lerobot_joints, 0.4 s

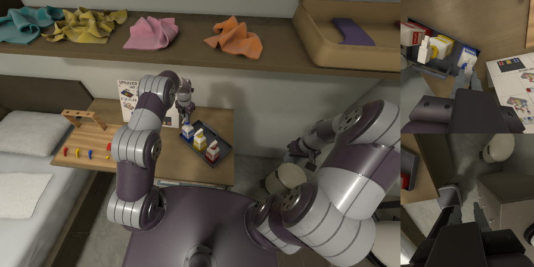R joints 33 -3 51 97 0 35 -33, 330 -360 282, 0 0 -100, 0 -100 0, 31. L joints -5 45 23 64 0 48 160, 556 149 230, -1 1 -100, 43 90 0, 16. Torso joints 826. Base. Camera 14 7 909, 55 6 -84, 11 -99 0
{"right_j1.pos": 32.5, "right_j2.pos": -2.9, "right_j3.pos": 51.2, "right_j4.pos": 96.6, "right_j5.pos": 0.1, "right_j6.pos": 35.2, "right_j7.pos": -32.8, "right_grip.pos": 33, "left_j1.pos": -4.7, "left_j2.pos": 45.0, "left_j3.pos": 22.6, "left_j4.pos": 64.4, "left_j5.pos": -0.5, "left_j6.pos": 48.3, "left_j7.pos": 159.6, "left_grip.pos": 17, "t1.pos": 826.1, "forward.pos": 0.0, "left.pos": 0.0, "turn_left.pos": 0.0}

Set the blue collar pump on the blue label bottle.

{"right_j1.pos": 32.5, "right_j2.pos": -2.9, "right_j3.pos": 51.2, "right_j4.pos": 96.6, "right_j5.pos": 0.1, "right_j6.pos": 35.3, "right_j7.pos": -32.8, "right_grip.pos": 33, "left_j1.pos": -4.7, "left_j2.pos": 45.5, "left_j3.pos": 22.8, "left_j4.pos": 64.2, "left_j5.pos": -0.5, "left_j6.pos": 47.7, "left_j7.pos": 159.7, "left_grip.pos": 0, "t1.pos": 826.1, "forward.pos": 0.1, "left.pos": 0.0, "turn_left.pos": 0.0}
